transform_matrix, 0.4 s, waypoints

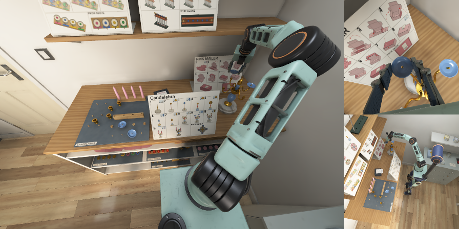R 660 -385 270, 36 -25 -90, -52 -85 3, 53. Base. Head -7 53. Camera -6 126 716, 60 -7 -80, -11 -99 0
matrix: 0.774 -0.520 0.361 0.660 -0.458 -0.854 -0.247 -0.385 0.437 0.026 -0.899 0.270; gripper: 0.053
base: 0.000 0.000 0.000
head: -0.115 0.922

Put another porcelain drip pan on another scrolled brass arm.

matrix: 0.773 -0.520 0.363 0.659 -0.456 -0.854 -0.252 -0.385 0.441 0.030 -0.897 0.261; gripper: 0.044
